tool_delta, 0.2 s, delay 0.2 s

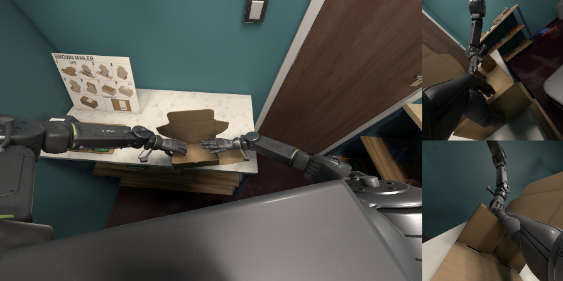R 13 652 307, -59 80 -12, -81 -58 8, 25, tips 48 87 62, 23 121 81, 3 129 85, -15 119 85, -32 103 72. L -161 624 286, 13 99 1, -99 13 -11, 44, tips 13 -14 105, 18 -69 105, 4 -71 105, -10 -66 102, -23 -66 92. Base. Camera 669, 0 86 51, 100 0 0

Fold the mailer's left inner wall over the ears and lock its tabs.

R501494506500503504502t502498502i500500500m500500500r499502497l496497502 L499508512486501504484t501489499i500508500m500506500r500504500l500503500 B500500500
